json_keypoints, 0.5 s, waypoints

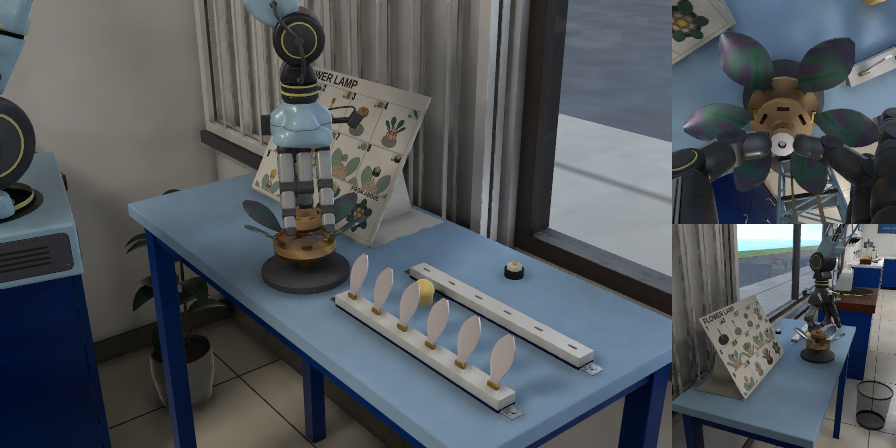R 548 -2 142, -1 1 -100, -27 -96 0, 20, tips 0 -24 157, 30 109 170, 0 19 159, -30 102 174. Base. Camera 133 -1178 640, 34 85 -40, 92 -38 -3
{"arm": {"points": [549.0, -2.5, 261.7, 552.9, 17.6, 141.7, 542.2, -21.0, 141.6], "thumb": [0.0, -24.4, 157.1], "index": [30.3, 109.0, 169.6], "middle": [0.0, 19.0, 159.4], "ring": [-30.3, 101.9, 174.0]}, "base": [0.0, 0.0, 0.000]}

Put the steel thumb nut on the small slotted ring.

{"arm": {"points": [549.0, -2.4, 255.5, 551.0, 10.5, 135.6, 544.3, -13.7, 135.5], "thumb": [0.0, -20.3, 155.5], "index": [30.3, 108.8, 169.8], "middle": [0.0, 11.9, 156.2], "ring": [-30.3, 106.9, 170.8]}, "base": [0.1, 0.0, 0.000]}
